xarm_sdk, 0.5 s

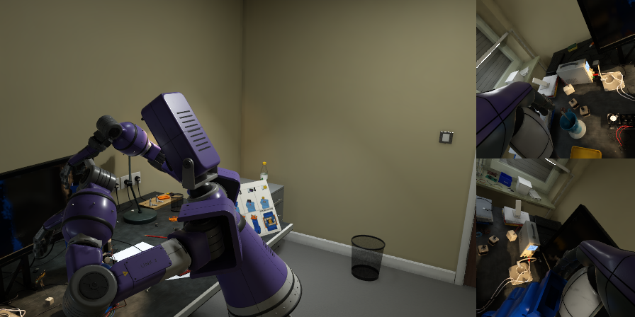R 514 -190 493, 0 -3 -100, 97 25 0, 81, tips 15 -2 124, 23 94 125, 6 95 125, -10 40 66. L 430 172 422, 0 0 -100, -100 0 0, 96, tips 15 12 123, 21 -106 124, 4 -106 125, -13 -107 122. Base. Camera -3 1135 908, -2 -97 -23, -100 2 1
right.set_servo_cartesian([513.9, -190.4, 492.6, -179.7, 1.9, 104.3])
right.set_gripper_position(719)
right.move_thumb(15.0, -1.8, 124.1)
right.move_index(23.2, 94.4, 125.5)
right.move_middle(5.9, 94.6, 124.9)
right.move_ring(-9.8, 40.0, 65.7)
left.set_servo_cartesian([430.3, 172.4, 422.5, -180.0, 0.0, -90.0])
left.set_gripper_position(850)
left.move_thumb(15.1, 12.0, 123.1)
left.move_index(21.1, -105.7, 124.2)
left.move_middle(4.0, -106.2, 125.3)
left.move_ring(-12.5, -106.9, 121.5)
base.move(0.0, 0.0, 0.0)

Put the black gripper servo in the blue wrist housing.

right.set_servo_cartesian([474.4, -190.5, 528.1, -179.7, 1.9, 104.3])
right.set_gripper_position(713)
right.move_thumb(15.1, -1.7, 124.1)
right.move_index(23.2, 94.1, 125.4)
right.move_middle(5.9, 94.3, 124.9)
right.move_ring(-9.7, 39.9, 66.0)
left.set_servo_cartesian([430.3, 172.4, 422.7, -180.0, 0.0, -90.0])
base.move(-0.1, 0.0, 0.0)
